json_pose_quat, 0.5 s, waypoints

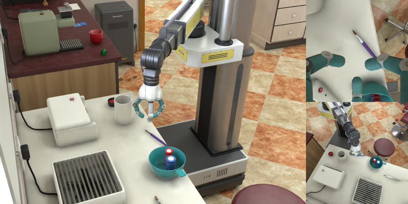R 450 465 86, 10 14 -99, -67 74 4, 35, tips 0 -30 135, 20 11 132, -21 12 132. Camera 883 1576 929, -32 -78 -54, -93 37 1
{"arm": {"position": [0.450, 0.465, 0.086], "rotation": [0.072, -0.354, 0.931, 0.046], "gripper": 0.035, "thumb": [0.000, -0.030, 0.135], "index": [0.020, 0.011, 0.132], "middle": [-0.021, 0.012, 0.132]}}

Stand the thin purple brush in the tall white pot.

{"arm": {"position": [0.450, 0.452, 0.082], "rotation": [-0.001, -0.419, 0.908, 0.003], "gripper": 0.034, "thumb": [0.000, -0.026, 0.133], "index": [0.022, 0.013, 0.132], "middle": [-0.022, 0.013, 0.132]}}
